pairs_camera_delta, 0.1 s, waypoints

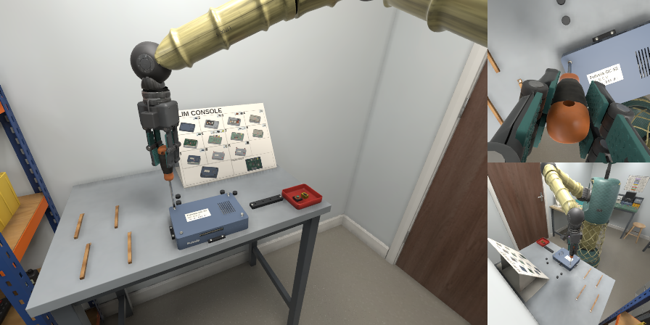R -210 -15 601, -2 90 43, 97 11 -20, 30. Base. Camera 472, 1 -90 -44

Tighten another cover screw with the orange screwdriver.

position x=-1 y=+3 z=+3 rotation rx=-0.3 ry=+24.7 rz=+12.2 grip=-8 | base forward=+0 left=+0 turn_left=+0.0
